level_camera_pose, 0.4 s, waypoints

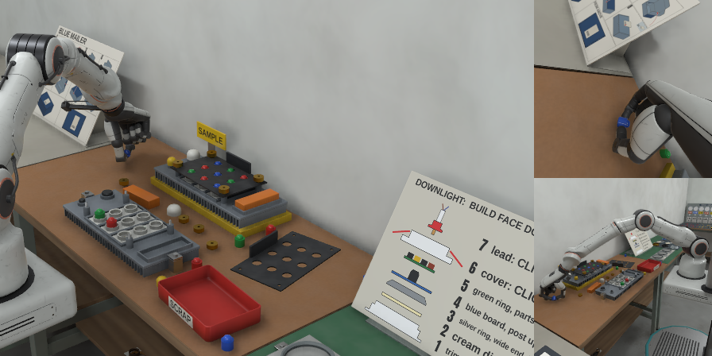R -384 893 2097, 13 99 -2, 16 0 99, 8, tips 24 46 155, 25 85 157, 9 64 89, -14 61 80, -31 59 73. Base. Camera 909, 1 41 91, 100 -1 0
R404723774513599498516500599008t500500500i500500500m500500500r500500500l500500500 B500500500

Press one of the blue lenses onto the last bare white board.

R405723774542591498506499600000t501508497i501492497l501500500
